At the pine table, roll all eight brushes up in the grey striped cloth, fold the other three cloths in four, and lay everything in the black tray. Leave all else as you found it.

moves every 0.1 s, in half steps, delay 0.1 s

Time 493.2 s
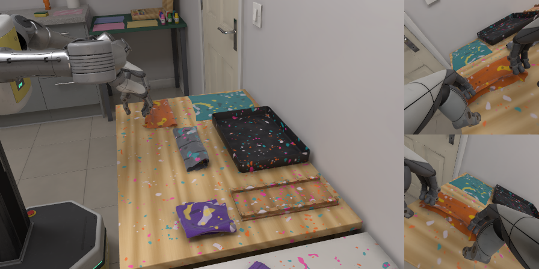C530 R431640548486598513597511522040t514523634i525579636m507579635r489580631e428562454 L425640586494598483403490478041t514478634i525421635m507420635r489420632e368613667

R527504508502500493500 L527504508502500493500
R534506509502500490500t500498500i500502500m500502501r500501500 L531506509503500492500t500501500i500499500m500499500r500498500
R535508508502502490500t500499500i500501500m500501500 L534508506502500490500r500499500
R531508506502502490500t500498500i500502500m500502500r500502500 L528508506500500492500t500502500i500499500m500498500r500498500
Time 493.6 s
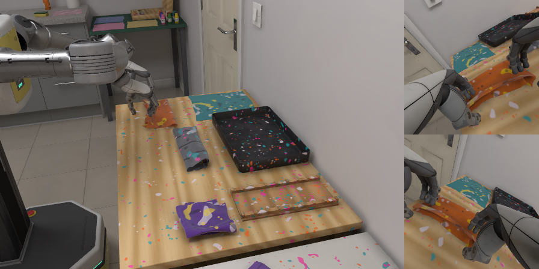C530 R436641550491599514597506522042t514522634i525580636m507580635r489580631e429563455 L430641587498599484402494479042t514478634i525420635m507420635r489419632e368613667

R524508505503500492500 L522508506500500492500
R514512503502500493500 L515512505502500493500
R507516502502500493500 L507518502502500493500
R503522500502500493500 L503522500502500493500
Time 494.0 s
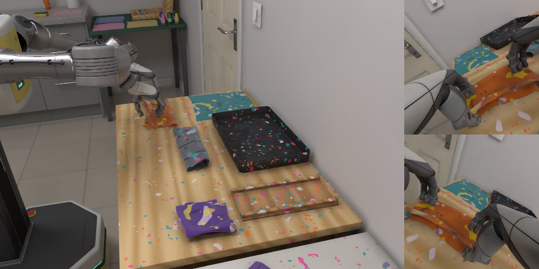C530 R442644551497599515598500522045t514520634i525582636m507582635r489582631e429566456 L436644589504599485402500479045t514480634i525419635m507418635r489418632e366616667

R500526500e503518506 L500526500
R500524500500500497500e504516510 L500522500502500496500
R500518500500500497500e501512504 L500518500
R500510500e501506504 L499512499
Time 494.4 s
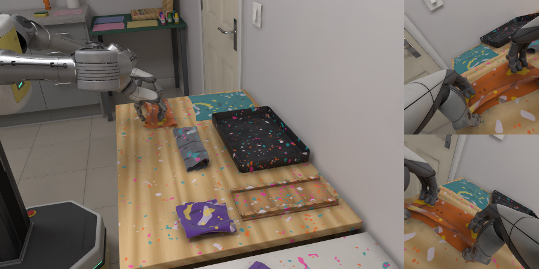C530 R443649552500599516598497522046t514520634i525582636m507582635r489582631e430568457 L437648589507599486402503479045t514480634i525419635m507418635r489417632e364618666

R499502499501500499500e501504501
hold
hold
Rt500501500i500499500m500499500r500499500 Lt500499500m500501500r500501500
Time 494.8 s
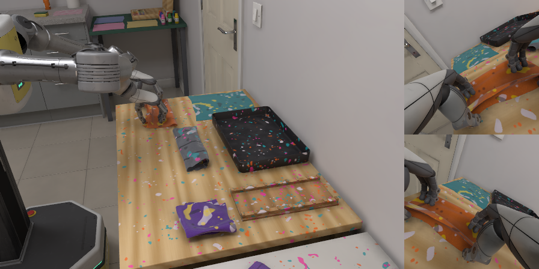C530 R443650552501599516598496522046t514520634i525582636m507582635r489582631e430569457 L437650589507599486402504479045t514480634i525419635m507418635r489417632e364619666

Rt500503500i500498500r500496500 Lt500497500r500503500
Rt501507499i500496499m500498499r500497500 Lt501493499i500503500m500502500
Rt500501500i500498500m500498500r500499500 Lt500499500i500502500
Rm500499500r500499500 Lt500497500r500503500
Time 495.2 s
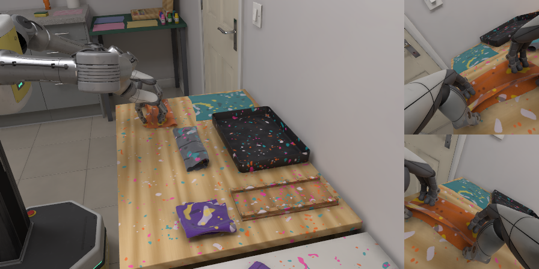C530 R443650552501599516598496522039t514524634i525579635m507580635r489579631e430569457 L437650589507599486402504479040t514476634i525420635m507420635r489420632e364619666

Rt500498500i500501500r500498500 L500498500t500502500r500501500
R500498500t500504500i500498500m500499500r500495500 Lr500502500
Rt500502500m500498500r500499500 Lt500496500i500503500m500502500
Rt500502500m500499500r500498500 Lt501491498i499505499m500503499
Rt500499500m500499500r500501500 Lt501489498i499506499m499503499
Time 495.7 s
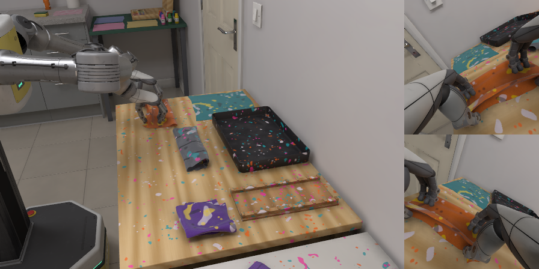C530 R444650552501599516598496522037t514525634i525578635m507579635r489576631e430569457 L437650589507599486402504479039t514476634i525421635m507421635r489422632e364619666

Rr500499500 Lt500502500i500500501m500501500
Rr500499500 Lt499505502i501497501m500499501r500503500
Rt500504500i500498500m500499500r500496500 Lt499501501i501500500m500500501r500505500
Rt500501500m500498500r500499500 Lt500501501i500501500m500501500r500501500
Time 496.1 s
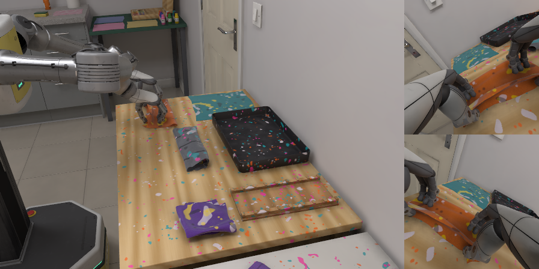C530 R444650552501599516598496522037t514524634i525577635m507578635r489576631e430569457 L437650589507599486402504479033t515472633i525424636m507423635r489423632e364619666

Rt500502500m500499500r500499500 Lt500498500i500502500r500502500
Rt500499500 Lt500502500m500502500r500498500
Rt500501500 Lt500499500m500501500r500501500
Rt500505499i500497499m500499499r500497500 Li500502500m500504500
Rt500501500i500498500m500498500r500499500 Lt500497500m500501500
Ri500500501m500500501r500499500 Lt500501500i500501500
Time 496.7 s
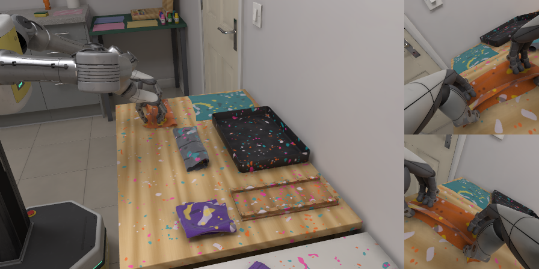C530 R444650552501599516598496522030t515529634i525574635m506576635r489572631e430569457 L437650589507599486402504479029t515472634i525426635m507426635r489426632e364619666

Rt500503500i500499500m500499500r500498500 Lt500501500m500501500
Rt500500501i500499500m500499500r500501500 Lt500501500
Rt500501500i500498500r500499500 Li500501500m500501500r500502500
Rt500504499i500496499m500498500r500497500 Lt500497500i500503500m500503500r500503500
Rt500502500i500498500r500499500 Li500502500m500501500
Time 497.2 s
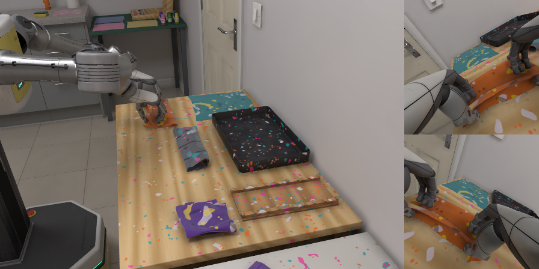C530 R444650552501599516598496522029t515529634i525573635m506575635r489572631e430569457 L437650589507599486402504479029t515472634i525427635m507427635r489427632e364619666

Rt500499500i500499500r500499500 L500498500t500501500i500501500
Rt500502500i500499500r500498500 Lt500501500
Rt500500501i500499500m500499500r500501500 Lt500496499i500503499m500502499r500504500
Rt500501500m500500501r500499500 Lt500498500i500501500m500502500r499500500
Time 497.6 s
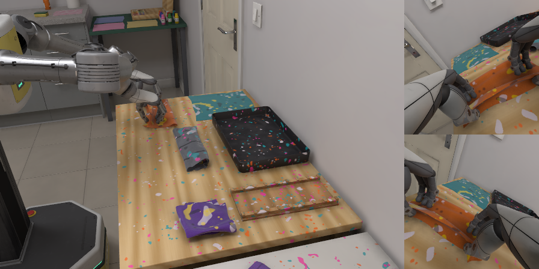C530 R444650552501599516598496522025t515531634i525570635m506573635r489570631e430569457 L437650589507599486402504479026t515471634i525429635m507428635r489429632e364619666

Rt500505499i500497500m500498500r500497500 Lt500497500i500502500m500501500r500502500
Rt500501500i500500501m500499500r500499500 Lt500502501i500498501m500499501
Rt500501500i500499500m500496500 Lt500498500i500502500m500502500r500501500
R500500500t500501500i500499500m500499500r500498500 Lt500497500m500501500r500503500
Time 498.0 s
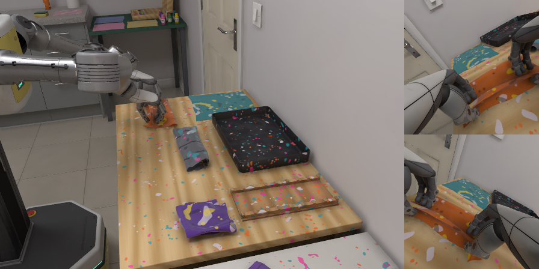C530 R444650552501599516598496522020t516534634i525569636m506572635r489568631e430569457 L437650589507599486402504479023t515469634i525430636m507429635r489432632e364619666

Rt500499500i500499500r500499500 Lt500499500i500501500r500501500
Rt500499500m500499500r500501500 Lt500499500i500501500
Rt500499500i500499500m500499500r500499500 Lr500501500
Rt500502500i500498500m500496500 L497498500499498499500t500498500i500503500m500504500r500501500
Ri500497499m500499499r500495500 Lt500496499m500501500r500503500
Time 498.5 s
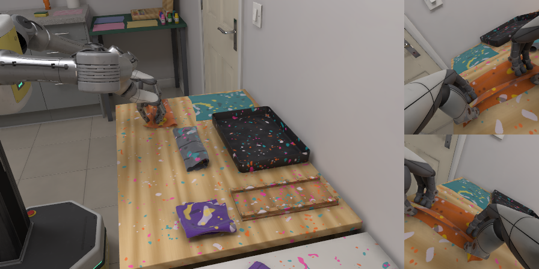C530 R444650552501599516598496522019t516533634i525567636m506569635r489567632e430569457 L437650589507599486402504479019t516467634i525432635m506431635r489434632e364619666

Rt500499500i500499500m500499500r500499500 L499498499500500500500t501491498i499504499m500502499r500503500
Rt500502500i500499500m500497500 Lt501488497i499506498m500503499r500504500
Rt501503500i500498500m500496500r500499500 Lt501491497m500503499
Rt500501500i500499500m500500499r500497500 Lt500495499
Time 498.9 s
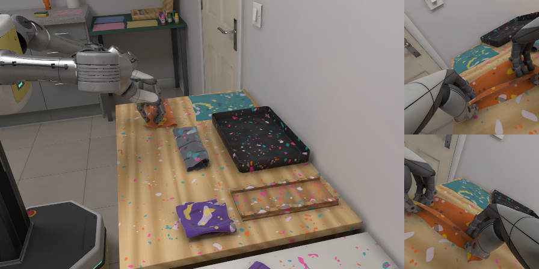C530 R444650552501599516598496522015t516534634i525566636m506566635r489565632e430569457 L437650589507599485402504478004t518457632i524438634m506434634r489437632e364619666

Rt500505499i500496499m500499500r500495500 Lt499498500i500502500m500501500r500501500
Rt501509497i499494498m500498499r500496500 Lt499498500
Rt501511497i499493498 Lt499497499i500503499m500501500r500501500
Rt500508498 Lt500496499m500502500r500502500
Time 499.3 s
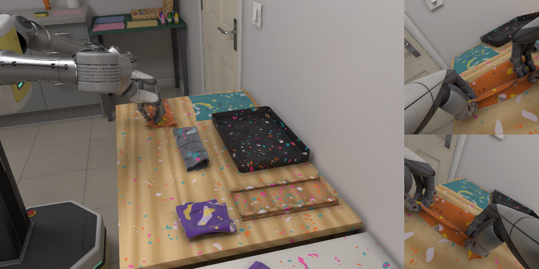C530 R444650552501599516598496522005t517541632i524560634m506564634r489560632e430569457 L437650589507599485402504478001t518455632i524439634m506436634r489439632e364619666

Rt499503499r500499500 Lt500496499i500503499
Rt499503499m500499500 Lt500497499
Rt500503499i500497499r500499500 Lt500496499i499504499m500502500r500501500
Rt500504499m500499500 L500500500t500496499
Rt500504499m500499500r500499500 Lt500496499
R500498500t500504499 Lt500495498i500505499m500502499r500501500
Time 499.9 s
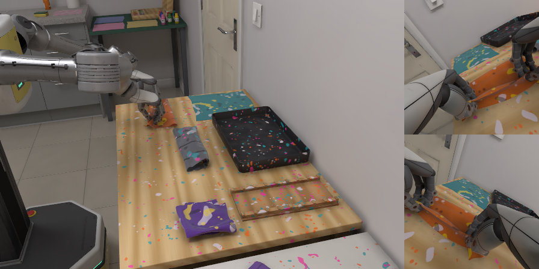C530 R444650552501599516598496522000t518544632i525559634m506562634r489559632e430569457 L437650589507599485402504478000t518455632i524439634m507437635r489441632e364619666

Rt500504499i499496499m500499500r500499500 Lt500495498
Rt500504499 Lt500495498
Rt500504499m500499500r500499500 Lt500495498
Rt500505499m500499500 Lt500495498r500501500
Rt500505498r500499500 Lt500494498
Rt500505498i499495499m500499500 Lt500494498
Rt500505498r500499500 Lt500494498
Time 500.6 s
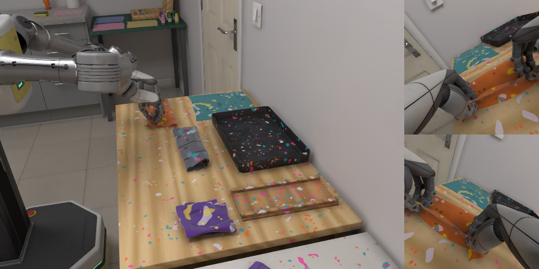C530 R444650552501599516598496522000t518545632i524559635m506560634r489557632e430569457 L437650589507599485402504478000t518455632i525440635m507438634r489443632e364619666

R500494500499500501500t500505498 L500492500t500494498
R503486500t500506498i500495498m500499500 L500484500499500501500t500494498
R506474500500500503500t500506498 L504474502500500503500t500494498
R510464502498500504500t500506498 L508464503500500503500t500494498
R514456503498500504500t500506498r500499500 L511456503498500504500t500494498e524466502
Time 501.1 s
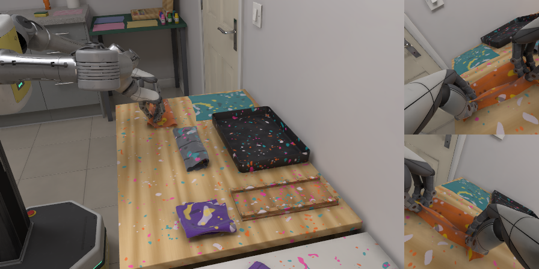C530 R445647552499599516598498522000t518545632i525559635m506559634r489556632e430566457 L438647589506599485402503478000t518455632i525440635m507438634r489443632e366616666

R517452503498500504500t500505498 L513452502498500504500t500494498
R523450503500500506500t500505498 L517450503501500504500t500494498
R525448503t500505498 L524446505501500504500t500494498
R532444505500500503500t500505498 L531442506498500504500t500494498
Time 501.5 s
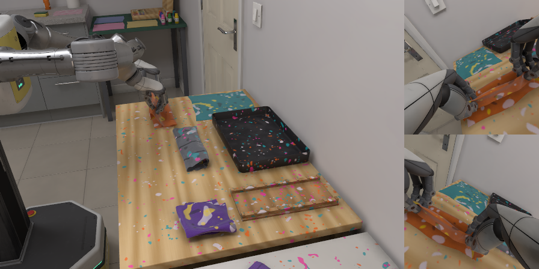C530 R449638553496599514598501522000t518545632i525559635m506559634r489556632e429561457 L441638590503599485402500478000t518455632i525440635m507438634r489443632e370611667

R538438508500500503500t500506498 L538438508498500504500t500494498
R542436509498500504500t500506498 L542436509t500494498
R545436509t500506498 L545434509500500503500t500494498
R545438509500500503500t500505498 L545436509t500494498
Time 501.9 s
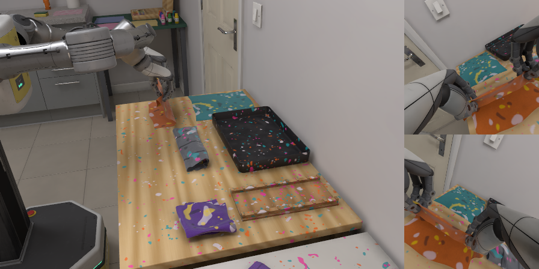C530 R457626555493599514598504522000t518545632i525559635m506559634r489555632e428554457 L449626592500599484402497478000t518455632i525440635m507438634r489443632e376602666

R541442508t500505498 L542442507499500501500t500494498
R539448507500500503500t500505498 L539448507499498501500t500494498
R538450508t500506498 L538450508t500494498e524462485
R538452508t500506499 L538450508500500500500t500494498e523460486
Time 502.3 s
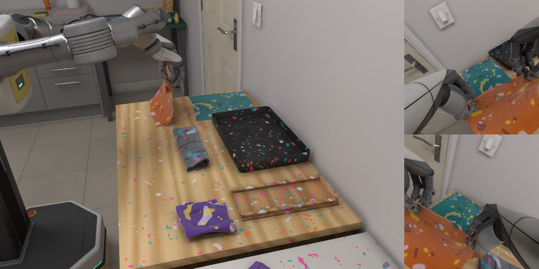C530 R466614557491599513597506522000t518545632i525559635m506559634r489555632e428550459 L458614594498599483403494478000t518455632i525440635m507438634r489443632e382594663

R538454508t500506499 L538452508t500494498
R537456506500500500500t500505498 L535456508500500500500t500494498
R534460506t500506498i499493498m500499500 L534460506t500494498
R525470506t500506498r500499500 L525468506500500500500t500494498
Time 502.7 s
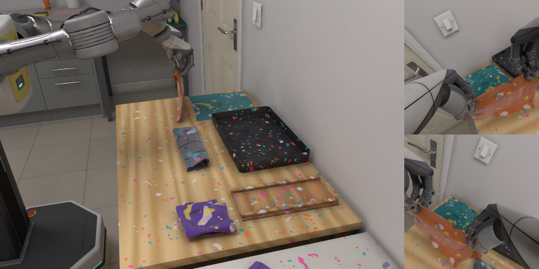C530 R474604559490599513597507522000t518546633i525559635m506559634r489555632e428547462 L467604596497599483403494478000t518455632i525440635m507438634r489443632e386586660

R517478503t500506498 L517478503t500494498
R507488502t500506498 L507488502t500494498
R500494500t500507498m500499500 L500494500t500494498
Rt500507498 Lt500494498
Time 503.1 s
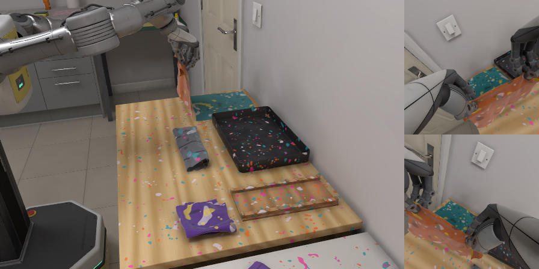C530 R479600560490599513597507522000t518545633i526559635m506559634r489555632e429546465 L471600596497598483403493478000t518455633i525440635m507438634r489443632e389583658

Rt500507498 Lt500494498i499505498
Rt500507498i498493498r500499500 Lt500494498
Rt500507497m500498499 Lt500494498
Rt500507497 Lt500494498
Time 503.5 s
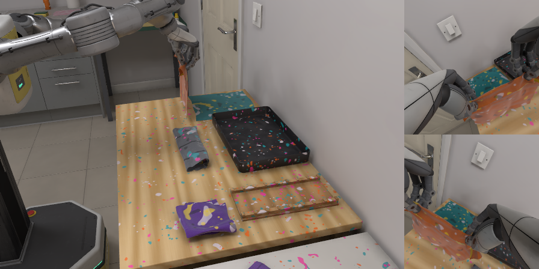C530 R479600560490599513597507522000t518545633i525559635m506559635r489554632e429546465 L471600597497599483403493478000t518455633i525440635m507438634r489443632e389583658

Rt500508497i499492497 Lt500494498
Rt500508497 Lt500494498
Rt500508498 Lt500494498
Rt500508498 Lt500494498
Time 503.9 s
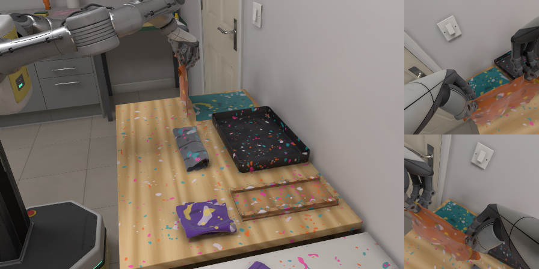C530 R479600560490599513597507522000t518545633i526558635m506558634r489554632e429546465 L471600597497599483403493478000t518455633i525440635m507438634r489443632e389583658

Rt500508498 Lt500494498
Rt500508497 Lt500494498
Rt500508497m500498500r500499500 Lt500494498
Rt500508497 Lt500494498
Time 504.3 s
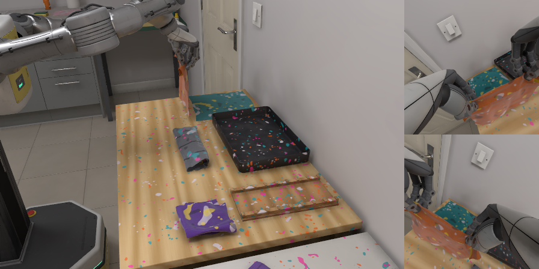C530 R479600560490599513597507522000t518545633i526558636m506558634r489554632e429546464 L471600597497599483403493478000t518455633i525440635m507438634r489443632e389583658

Rt500508497 Lt500494498
Rt500508497m500498499 Lt500494498
Rt500508497 Lt500494498
Rt500508497 Lt500494498
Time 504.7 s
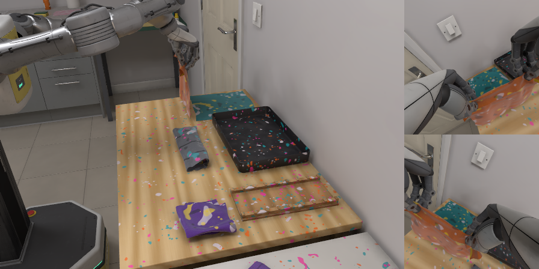C530 R479600560490599513597507522000t518545633i526558636m507558635r489553632e429546464 L471600597497599483403493478000t518455633i525440635m507438634r489443632e389583658

Rt500508497 Lt500494498
Rt500508497 Lt500494498
Rt500508497 Lt500494498
Rt500508497 Lt500494498
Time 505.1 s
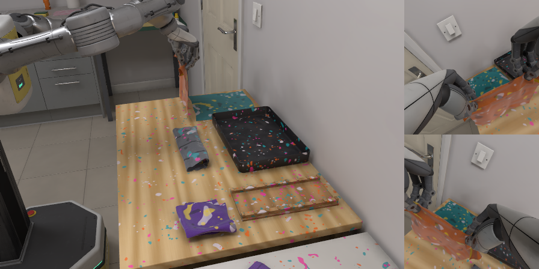C530 R479600560490599513597507522000t518545633i526558635m507558635r489553632e429546464 L471600597497599483403493478000t518455633i525440635m507438634r489443632e389583658

Rt500509497 Lt500494498
Rt500509497 Lt500494498
Rt500509497 Lt500494498
Rt500508497 Lt500494498
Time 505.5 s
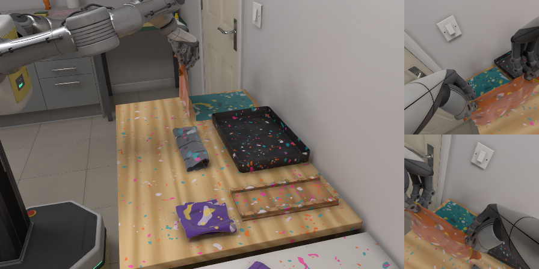C530 R479600560490599513597507522000t518545633i526558635m507558635r489553632e429546465 L471600597497599483403493478000t518455633i525440635m507438634r489443632e389583658

Rt500508497 Lt500494498
Rt500508497 Lt500494498
Rt500508497 Lt500494498
Rt500509497 Lt500494498
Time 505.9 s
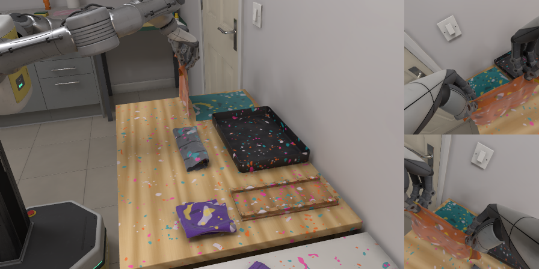C530 R479600560490599513597507522000t518545633i526558635m507558635r489553632e429546465 L471600597497599483403493478000t518455633i525440635m507438634r489443632e389583658

Rt500509497 Lt500494498
R496500498t500508497 L497500500t500494498
R493506498501500501500t500508497 L493506498t500494498
R487514498t500508497 L489514497501500501500t500494498
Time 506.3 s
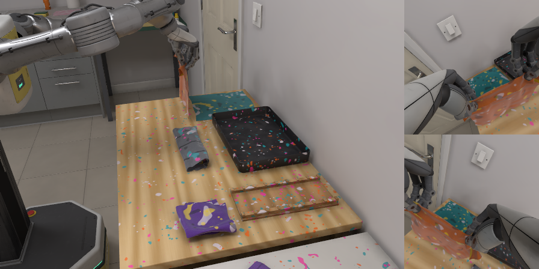C530 R479600560490599513597507522000t518545633i526558635m507558635r489553632e429546464 L471600597497599483403493478000t518455633i525440635m507438634r489443632e388583658

R482522495t500509497 L482522495t500494498
R475528494t500509497 L478528494t500494498
R472532494t500508497 L473532495499500501500t500494498
R466534494499500501500t500508497 L468536492t500494498
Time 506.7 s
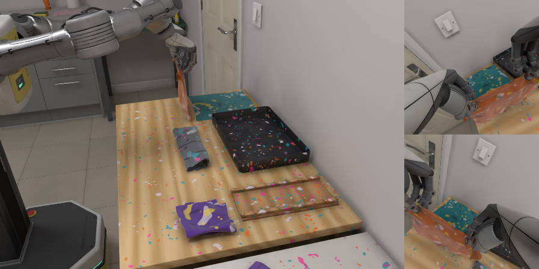C530 R475605559489598514597507522000t518545633i526558635m507558635r489553632e429548463 L468604596497599484403493478000t518455633i525440635m507438634r489443632e387586659

R462538492t500508497 L462542492500500503500t500494498
R455542491500500503500t500509497 L456544492t500494498
R452546490500500503500t500509497 L452546490500500503500t500494498
R452546490498500504500t500508497 L451546489498500504500t500494498
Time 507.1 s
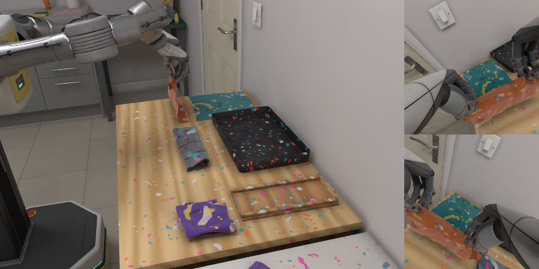C530 R468613557489598514597508522000t518545633i526558635m507558635r489553632e428550460 L461613594495598483403492478000t518455633i525440635m507438634r489443632e383592662

R452546490498500504500t500508497 L451544489t500494498
R452544490498500504500t500508497e502514496 L454542489500500503500t500494498
R454540489498500504500t500509497e501512499 L455542491500500506500t500494498
R455538491498500504500t500509497 L455542491t500494498
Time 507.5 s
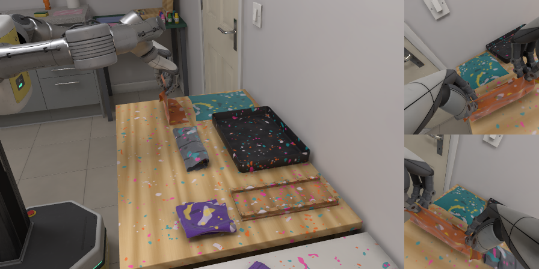C530 R458623555486598513597511522000t518545633i526558635m507558635r489553632e428554458 L451623592494598482403490478000t518455633i525440635m507438634r489443632e379599664

R455540491500500506500t500508497 L455538491498500504500t500494498e481520509
R455540491500500506500t500508497 L455538491500500506500t500494498
R455538491498500504500t500508497 L455538491500500506500t500494498
R456534492498500504500t500509497 L458534491498500507500t500494498
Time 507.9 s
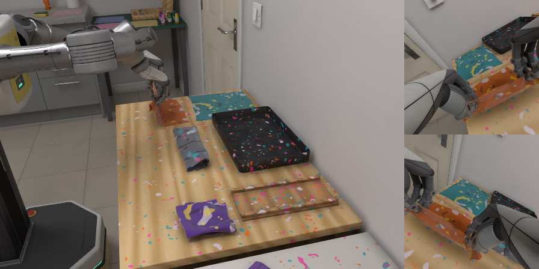C530 R449632553483598513597514521000t518545633i526558635m507558635r489553632e429557456 L441632590490598482403486478000t518455633i525440635m507438634r489443632e375603666

R461530491498500507500t500509497 L461530491t500494498
R465526492t500508497 L463526491500502506500t500494498
R466522494500500506500t500508497 L466522491500500506500t500494498
R466518494500500506500t500508497 L469518494498500507500t500494498
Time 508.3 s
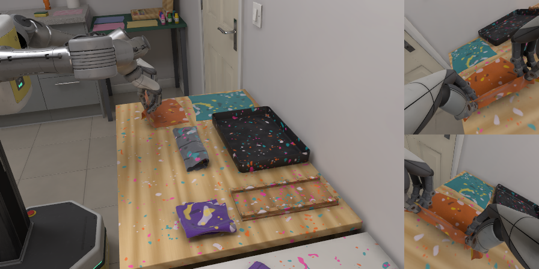C530 R440639551479597512596518521000t518545633i526558635m507558635r489553632e429560456 L433639588486597481404483478000t518455633i525440635m507438634r489443632e371608667

R469514494497500506500t500509497 L470514495t500494498
R475512494498500504500t500509497 L473512495498500504500t500494498
R479512495498500504500t500508497 L479512495498500504500t500494498
R486514497498500504500t500508497 L487514495498500504500t500494498
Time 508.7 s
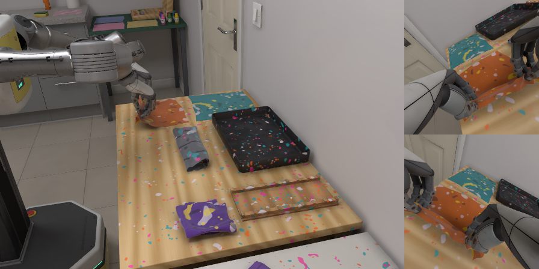C530 R434642550476596511595522521000t518545633i526558635m507558635r489553632e429562456 L427642587483597480405479478000t518455633i525440635m507438634r489443632e369611667

R496516498t500508497 L496516498500500503500t500494498
R501516499500500503500t500508497 L500518500500500503500t500494498
R503516500t500509497 L504516502t500494498
R504514502t500509497 L504514502t500494498
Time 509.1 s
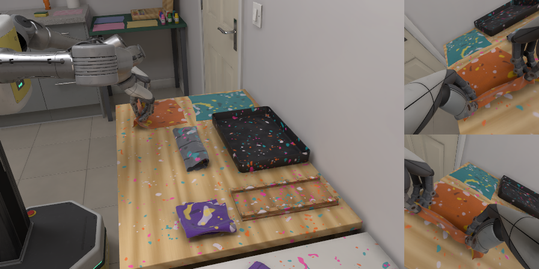C530 R433646549473596510595524521000t518545633i526558635m507558635r489553632e429564456 L426646586481596480405476479000t518455633i525440635m507438634r489443632e368613667

R504512502t500508497 L503510500500500500500t500494498
Rt500508497 L501506499t500494498
R500502500t500508497 L500502500t500494498
Rt500508497 L500500500500500500500t500494498
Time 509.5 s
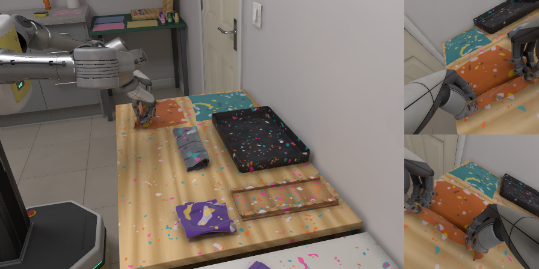C530 R434649550473596510595524521000t518545633i526558635m507558635r489553632e430566456 L427648587480596480405476479000t518455633i525440635m507438634r489443632e368614667

Rt500508497 Lt500494498
Rt500509497 Lt500494498
R496498498t500509497 L496498498t500494498
R492498497t500509497 L492498497t500494498
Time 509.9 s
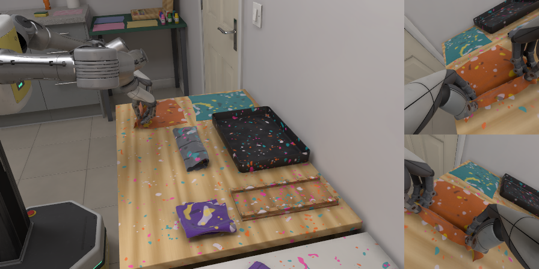C530 R434649550473596510595524521000t518545633i526558635m507558635r489553632e430566457 L427649587480596480405476479000t518455633i525440635m507438634r489443632e368614667

R489498497499500501500t500508497 L486498497t500494498
R485498495500500503500t500508497 L480496497499500501500t500494498
R479496495t500508497 L477496497t500494498
R478496494t500508497 L476498495500500503500t500494498
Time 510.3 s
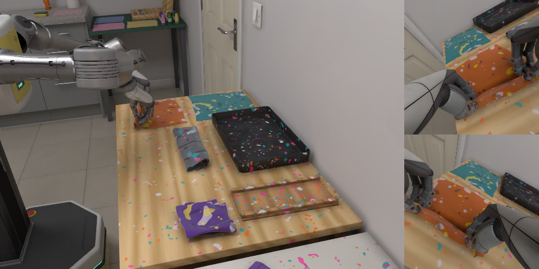C530 R432649549472595510594526521000t518545633i526558635m507558635r489553632e429566456 L424648586479596479406475479000t518455633i525440635m507438634r489443632e367615667

R479498495t500509497 L478498494t500494498
R485498495499498501500t500509497 L482498495t500494498
R489498497t500508498i498493498 L487498495t500496499i499504499
R493498498t500503499i498496499m500501500r500503500 Lt500497499
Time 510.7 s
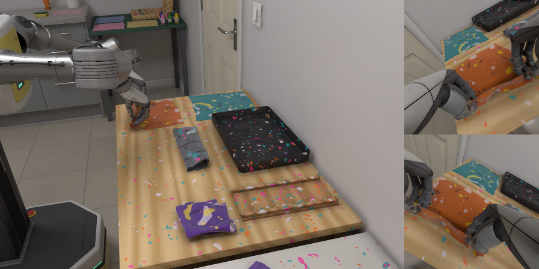C530 R428648548471595510594526521000t518545633i526558635m507558635r489553632e429566455 L420648585479595479406474479000t518455633i525440635m507438634r489443632e366615667

Rt499497500i499501499m500503500r500508500 Lt500497499i499503499m500501500
Rt499492501i499506500m500506501r500510500 Lt499501500i500501499m500500501r500497500
R499498499501500499500t499495501i500503500m500502501r500506500 Lt499506501i500497500m500498501r500494500
Rt499494501i500506500m500504501r500506500 Lt498510501i500493500m500495500r500492499
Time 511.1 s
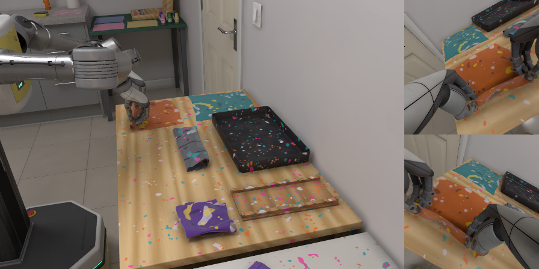C530 R428648548471595509594526521005t517540634i525561635m507562635r489561631e429566455 L420648585478595479406474479001t518456633i525440635m507438635r489441632e366616667

Ri500502500m500502500r500503500 L497498500500502497500t499507501i500495501m500498500r500494500
R497500500500502497500t499495500i500505500m500506500r500506500 Lt499507501i500494501m500496500r500493500
R497496500t500499500i500501500m500501500r500501500 L497496500500500497500t499503500i500498500r500496500
R499490501500500497500t500497500i500504500m500504500r500504500 L499490499t499505500i500495500m500494500r500494500
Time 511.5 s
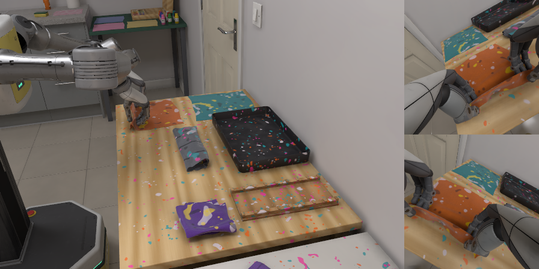C530 R428648548473596510595525521014t516535635i525566636m507566635r489566631e429566455 L420648585479596479405475480016t516465634i525433636m507434635r489433631e366616667

R500480500502498496500t500499500i500501500m500501500r500501500 L500482500502500496500t500502500i500499500m500498500r500499500
R501474499502500493500t499495500i500505500m500505500r500505500 L501472499502500493500t499504500i500496500m500496500r500496500
R501470499502500493500t500499500i500501500m500501500r500501500 L503470500502500493500m500498500r500498500
R503474500502500493500t499496500i500504500m500504500r500504500 L503474500502500493500t499505500i500494500m500495500r500495500
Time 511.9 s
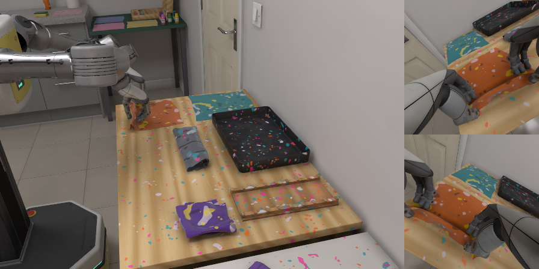C530 R428644548476597511595521521020t516532635i525569635m507569635r489570631e429564455 L420644585483597480405479479024t515469634i525430635m507429635r489429631e366614667

R507482502502500493500t500499500i500501500m500501500r500501500 L506482500503500492500t500502500i500498500m500498500r500498500
R513490502502500490500t499495500i500504500m500504500r500504500 L513490502502500490500t499504500i500496500m500496500r500496500
R520496503502500487500t500499500i500501500m500501500r500501500e501494504 L521496505503500489500t500502500i500499500m500498500r500498500
R528498506503500486500t499496500i500504500m500504500r500504500e501496507 L528498506503500486500t499505500i500496500m500496500r500496500e501496501
